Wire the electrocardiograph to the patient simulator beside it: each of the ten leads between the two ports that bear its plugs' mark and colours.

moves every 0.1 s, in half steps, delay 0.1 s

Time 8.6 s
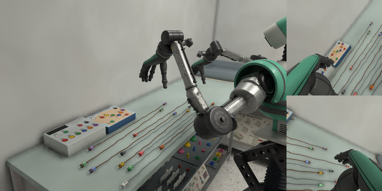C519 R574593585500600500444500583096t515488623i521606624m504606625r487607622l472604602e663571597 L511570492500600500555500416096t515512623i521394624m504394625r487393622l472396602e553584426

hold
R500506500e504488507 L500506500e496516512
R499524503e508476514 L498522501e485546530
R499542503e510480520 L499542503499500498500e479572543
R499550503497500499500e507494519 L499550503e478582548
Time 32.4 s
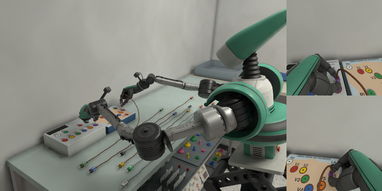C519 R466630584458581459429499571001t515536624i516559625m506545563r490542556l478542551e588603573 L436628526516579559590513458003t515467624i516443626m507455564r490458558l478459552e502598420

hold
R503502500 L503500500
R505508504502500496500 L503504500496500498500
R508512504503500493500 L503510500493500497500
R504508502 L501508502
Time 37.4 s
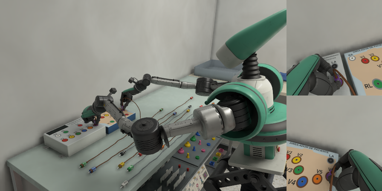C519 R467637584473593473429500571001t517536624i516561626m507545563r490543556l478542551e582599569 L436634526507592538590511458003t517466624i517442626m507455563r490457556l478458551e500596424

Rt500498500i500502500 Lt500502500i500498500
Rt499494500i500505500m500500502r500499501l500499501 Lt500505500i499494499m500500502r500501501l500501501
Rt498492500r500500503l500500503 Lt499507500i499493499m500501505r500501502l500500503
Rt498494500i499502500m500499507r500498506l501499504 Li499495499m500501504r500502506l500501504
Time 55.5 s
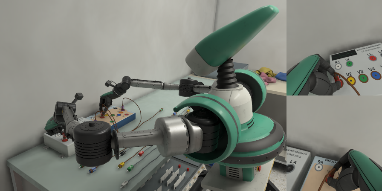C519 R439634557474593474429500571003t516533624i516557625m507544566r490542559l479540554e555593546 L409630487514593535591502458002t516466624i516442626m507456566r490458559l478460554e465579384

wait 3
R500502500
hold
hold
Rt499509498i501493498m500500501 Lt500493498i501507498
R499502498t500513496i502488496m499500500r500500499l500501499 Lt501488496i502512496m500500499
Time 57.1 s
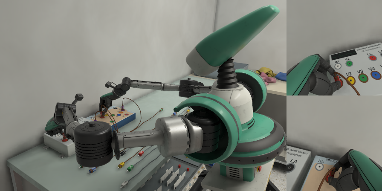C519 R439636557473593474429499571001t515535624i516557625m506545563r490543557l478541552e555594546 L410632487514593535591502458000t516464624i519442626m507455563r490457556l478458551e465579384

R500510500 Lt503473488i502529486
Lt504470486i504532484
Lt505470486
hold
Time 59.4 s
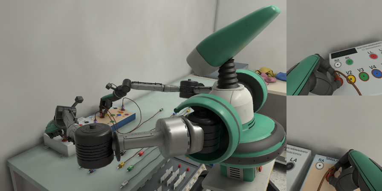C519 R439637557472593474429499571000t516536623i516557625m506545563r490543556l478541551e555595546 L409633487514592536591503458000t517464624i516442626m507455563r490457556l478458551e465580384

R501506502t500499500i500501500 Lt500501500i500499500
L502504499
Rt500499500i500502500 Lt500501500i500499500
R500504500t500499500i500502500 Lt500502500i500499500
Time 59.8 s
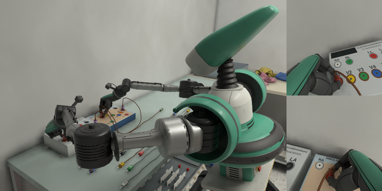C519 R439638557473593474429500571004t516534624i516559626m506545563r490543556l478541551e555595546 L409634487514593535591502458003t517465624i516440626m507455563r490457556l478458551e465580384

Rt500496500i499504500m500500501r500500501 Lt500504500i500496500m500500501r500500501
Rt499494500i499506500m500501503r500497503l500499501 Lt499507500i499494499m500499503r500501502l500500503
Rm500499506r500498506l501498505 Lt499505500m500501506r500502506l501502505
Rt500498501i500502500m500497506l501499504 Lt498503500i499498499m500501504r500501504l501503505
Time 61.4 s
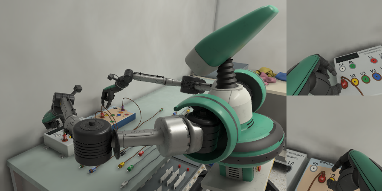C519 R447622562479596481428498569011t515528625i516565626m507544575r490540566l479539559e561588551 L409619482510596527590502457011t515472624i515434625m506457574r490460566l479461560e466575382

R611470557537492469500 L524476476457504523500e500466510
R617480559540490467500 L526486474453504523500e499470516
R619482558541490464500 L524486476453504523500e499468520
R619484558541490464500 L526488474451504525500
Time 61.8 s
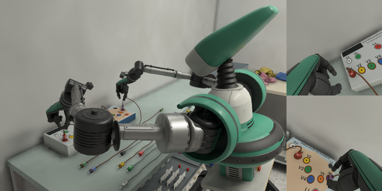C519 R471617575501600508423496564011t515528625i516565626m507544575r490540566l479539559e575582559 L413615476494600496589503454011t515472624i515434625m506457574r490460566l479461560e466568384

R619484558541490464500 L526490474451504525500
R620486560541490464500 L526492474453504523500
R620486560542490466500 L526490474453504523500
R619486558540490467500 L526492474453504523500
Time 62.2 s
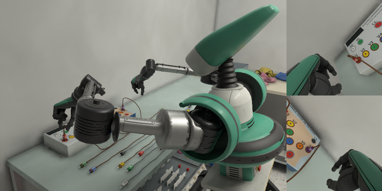C519 R496613589522590537418496557011t515528625i516565626m507544575r490540566l479539559e591579563 L418613469477590464587502450011t515472624i515434625m506457574r490460566l479461560e466564389

R614488554537490466500 L524492476455504522500
R589490543530494474500 L518494480465504517500e501484522
R558494527522496482500e543492499 L512496486476502512500e502484516
R529498514510498490500
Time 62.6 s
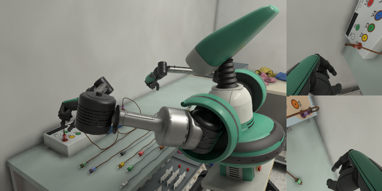C519 R515611598533576556415499553011t515528625i516565626m507544575r490540566l479539559e603579564 L421611464465576445585501448011t515472624i515434625m506457574r490460566l479461560e466562393

R509496506 L502498499496500501500
hold
hold
L500500500
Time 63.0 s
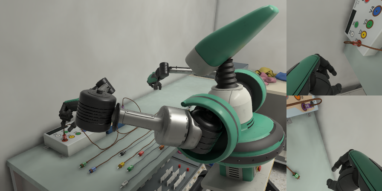C519 R517611600535573558414500552011t515528625i516565626m507544575r490540566l479539559e606578564 L422611463464573442585500448011t515472624i515434625m506457574r490460566l479461560e466560394

hold
hold
R500498500 L499502498
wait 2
L502500499
hold
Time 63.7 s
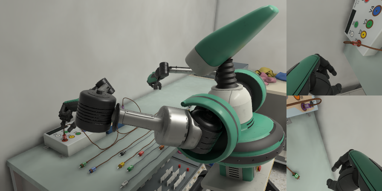C519 R517611600535573558415500552011t515528625i516565626m507544575r490540566l479539559e606578564 L421611463464574442585500448011t515472624i515434625m506457574r490460566l479461560e466561394

B498498500
B490493500
B479485500
B470479500
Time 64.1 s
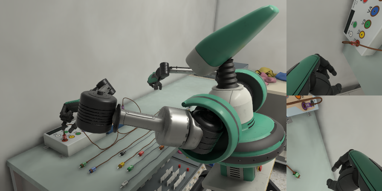C519 R520611600536573558415501552011t515528625i516565626m507544575r490540566l479539559e611578564 L425612463465574442585499448011t515472624i515434625m506457574r490460566l479461560e470561394

L513490501500500503500 B467477500
B472481500
L497502500 B483489500
hold
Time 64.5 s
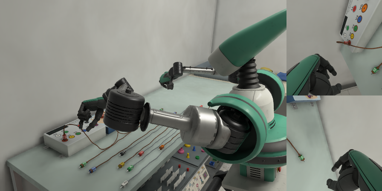C519 R537610600535574558415499552011t515528625i516565626m507544575r490540566l479539559e625578564 L442610463463573442585501448011t515472624i515434625m506457574r490460566l479461560e484561394

hold
hold
R503498500
hold
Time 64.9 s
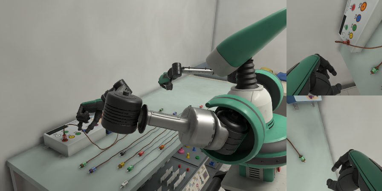C519 R534611599536573558414500552011t515528625i516565626m507544575r490540566l479539559e624578564 L439612463465573442585500448011t515472624i515434625m506457574r490460566l479461560e484561394

hold
hold
hold
hold
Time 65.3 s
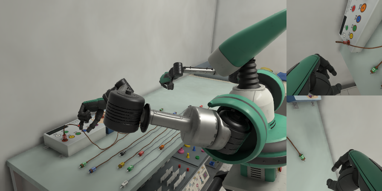C519 R535611600535573558415500552011t515528625i516565626m507544575r490540566l479539559e624578564 L440611463464573442585500448011t515472624i515434625m506457574r490460566l479461560e484561394

hold
R498512501502500499500 L500510500498500501500
R492528506505500497500 L498528501495500503500
R482554510508500494500 L497556502492500506500
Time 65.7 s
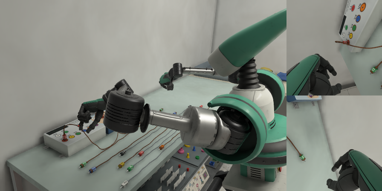C519 R535613600536572559415500552011t515528625i516565626m507544575r490540566l479539559e623578564 L440613463464572441585500448011t515472624i515434625m506457574r490460566l479461560e484562395

R476574514510500493500 L495576506489500508500
R474588518514500492500 L495590506486500508500e493534539
R472590520514500492500 L493592505486500508500e496532542
R473590517514500492500 L495592503487500509500e498534546
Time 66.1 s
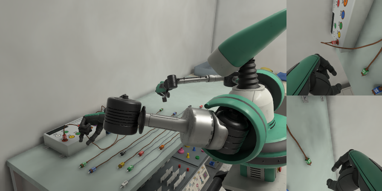C519 R529630604540565565415500552011t515528625i516565626m507544575r490540566l479539559e615584563 L438630464460564435585500448011t515472624i515434625m506457574r490460566l479461560e482568402

R474582516514500492500 L497586502489500508500
R481562511511500495500 L497564502492500506500
R489540508507498495500 L498540501493500505500
R495518503 L500518500
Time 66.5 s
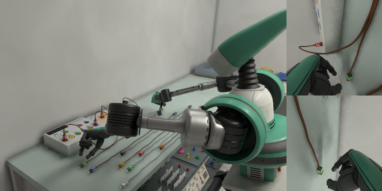C519 R525643607543558569415500552011t515528625i516565626m507544575r490540566l479539559e608590562 L437644464457558430585500448011t515472624i515434625m506457574r490460566l479461560e482575409

hold
R502498499501500502500
hold
hold
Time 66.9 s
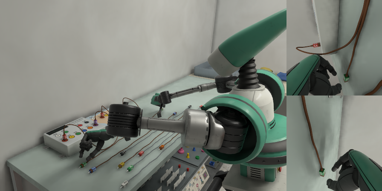C519 R525644607543557570415500552011t515528625i516565626m507544575r490540566l479539559e607590562 L437645464457557430585500448011t515472624i515434625m506457574r490460566l479461560e482575410

hold
hold
hold
L500498500
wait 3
R500510500 L502510499
R500520500e494502499 L500520497500502500500
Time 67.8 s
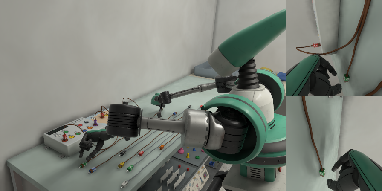C519 R525644607543557570415500552011t515528625i516565626m507544575r490540566l479539559e607591562 L437645464457557430585500448011t515472624i515434625m506457574r490460566l479461560e482576410

R499528498e492504499 L500528497
R499526498 L499526498500502500500
R499522498 L500522500
R502516499t500504500i500497500 L500514500t500498500i500502500
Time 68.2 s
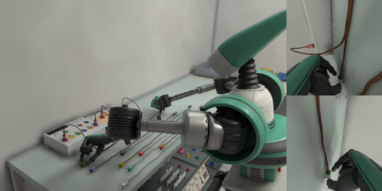C519 R525650607543557570415500552011t515528625i516565626m507544575r490540566l479539559e606592561 L437651464456557431585500447011t515472624i515434625m506457574r490460566l479461560e482578410

Rt499506500i500495500 L502508499t500496500i500504500
Ri500494500
Rt500506500i501494500 Lt500496500i500504500
Rt500505500i501494500 Lt500497500i500504500
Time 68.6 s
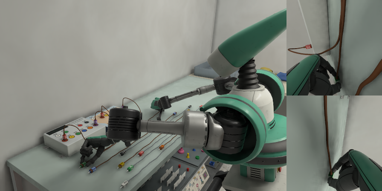C519 R525651606543557570415500552003t515534625i516560626m507544575r490540566l479539559e606592561 L437652464456557431585500447006t515468624i515438625m506457574r490460566l479461560e482579411

Rt500503499i500497499 Lt500497500i501504500
Rt501507497i501493497m500500498r500500499l500500499 Lt500497500i501504500
Rt501511496i501489496m500500497r500500497l501500497 Lt500501500i500501500
Rt501512496i502488496 Lt500496499i500505499r500500499
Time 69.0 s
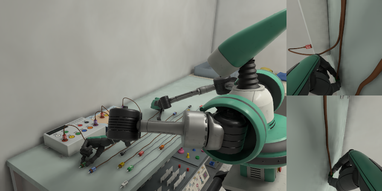C519 R525651606543557570415500552002t515535624i516558625m507544574r490540565l478539559e606592561 L437652464456557431585500447003t515466624i516440626m506457574r490460566l479461560e482579411

R500500500m500500497r500500497 Lt500491498i501510497m500500497r500500497l500500498
Rm500500497r500500497l501500498 Lt501488497i502512496l501500497
R507498495m500500497l500500498 L508496497m500500497r500500497
R514496488m500500497r500500497l500500498 L514494492t501488496i502512496m500500497r500500497l501499497
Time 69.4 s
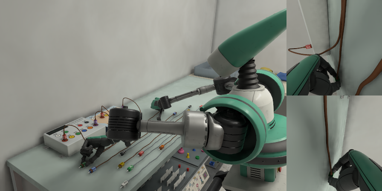C519 R525651606543557570415500552001t515535624i516558626m507544570r490540561l479539555e606592561 L438652464456557431585500447001t515465624i516442625m506457571r490460563l479461557e482579410

R525490477m500500497r500500497l500500498 L528490485m500500497
R534488469 L540488477m500500497r500500497l500500498e498486480
R542486466m500500497r500501497l500501498 L548486474m500500497r500500497l500500498e498484480
R542486463 L549486473e498486477
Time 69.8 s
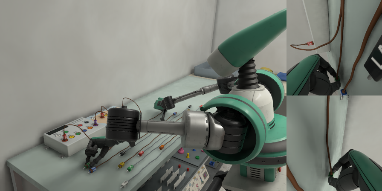C519 R531649602542557570414499552001t515535624i516558626m507544567r491540559l479539553e611592562 L444650460456557431584500446001t515465624i516442625m506456568r491460560l479460555e482578407

R542486463 L549488473m500500497r500499497l500499498e498492477
R540482462497500502500t502512496m500500497r499501499l500501499 L545482473502500499500e499488474
R526466457487502506500 L534466479511500492500m500500497r499499498l500499498
R505444452474502516500 L516444484525500483500
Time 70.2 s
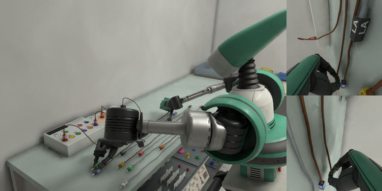C519 R539645593541561568415499552001t515535624i516558626m507544563r490541557l478541551e621589563 L454646454457560433584500446001t515465624i516442626m506456565r490459557l479459552e482574400

R480424451461504525500m500501499r500502499l500501499 L489422495538500474500
R459412453451504532500 L468410503547502467500m500499499r500498499
R449406455448506534500e501464502 L459404507552504466500e525474397
R447406456447504535500 L457404508553504465500
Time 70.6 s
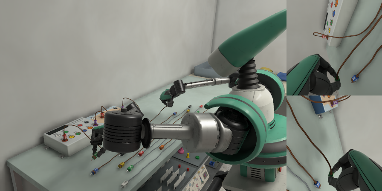C519 R533629582527585544416499554001t515535624i516558626m507545562r490543556l478542551e624583563 L450630455472585456583499445001t515465624i516442626m506455563r490458556l478459551e485568379

R450408460448504534500 L459404507553504468500
R455418463451504532500 L460414506549504468500
R465438471461504525500 L469434505537502476500
R477460482474502516500 L481458504524502486500
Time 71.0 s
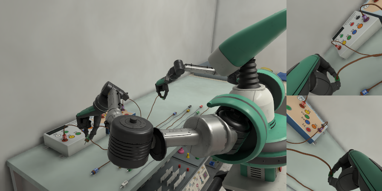C519 R523613573508599513418499557001t515535624i516558626m507545562r490543556l478542551e623579564 L443613458492599488582500443001t515465624i516442626m506455563r490457556l478459551e490568367

R490482492489500508500 L492482503513500494500
L498494501
hold
R500500500
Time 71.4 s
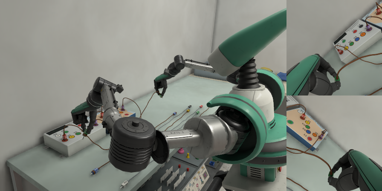C519 R521610572505600507418500557001t515535624i516558626m507545562r490543556l478542551e623579564 L442610459494600493582501443001t515465624i516442626m506455563r490457556l478459551e491568366

hold
hold
hold
R502500499 L500502500
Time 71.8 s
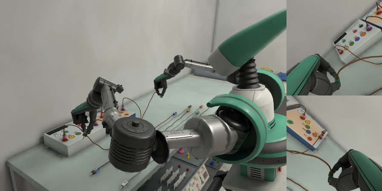C519 R521611572505600508418500557001t515535624i516558626m507545562r490543556l478542551e623579564 L442610459494600493582501443001t515465624i516442626m506455563r490457556l478459551e491568366

hold
R500500500
hold
hold
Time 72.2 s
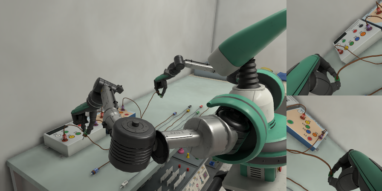C519 R521611572505600508418500557001t515535624i516558626m507545562r490543556l478542551e623579564 L442611459494600493582501443001t515465624i516442626m506455563r490457556l478459551e491568366

hold
hold
B505496500
B513491501
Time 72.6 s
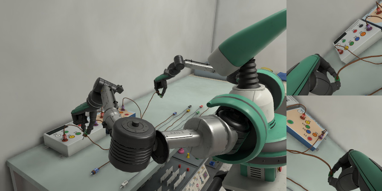C519 R521610572505600508418499557001t515535624i516558626m507545562r490543556l478542551e623579564 L442611459494600493582501443001t515465624i516442626m506455563r490457556l478459551e490568367

R500502503 B520486502
L497502510499500498500 B521486501
L498502504 B515490500
hold
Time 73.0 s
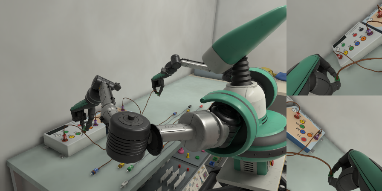C519 R517611581505600507418500557001t515535624i516558626m507545562r490543556l478542551e620579571 L439611468495600493582500443001t515465624i516442626m506455563r490457556l478459551e488568374

R505490489500500500500
hold
hold
hold
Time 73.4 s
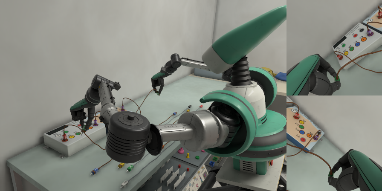C519 R517610580505600507418500557001t515535624i516558626m507545562r490543556l478542551e619579573 L439610467495600493582501443001t515465624i516442626m506455563r490457556l478459551e487568375

hold
Rt501511497
hold
hold
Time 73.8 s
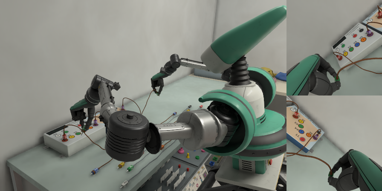C519 R517611581505600507418500557002t515535624i516558626m507545562r490543556l478542551e619579573 L439611468495600493582500443001t515465624i516442626m506455563r490457556l478459551e487568375

hold
hold
hold
hold
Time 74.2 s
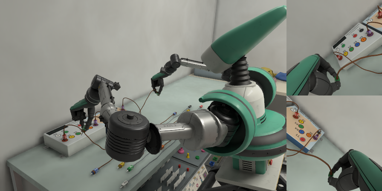C519 R517611581505600507418500557002t515535624i516558626m507545562r490543556l478542551e619579573 L439611468495600493582500443001t515465624i516442626m506455563r490457556l478459551e487568375

hold
hold
hold
hold
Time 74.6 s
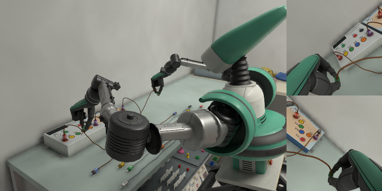C519 R517611581505600507418500557002t515535624i516558626m507545562r490543556l478542551e619579573 L439611468495600493582500443001t515465624i516442626m506455563r490457556l478459551e487568375

hold
hold
hold
hold
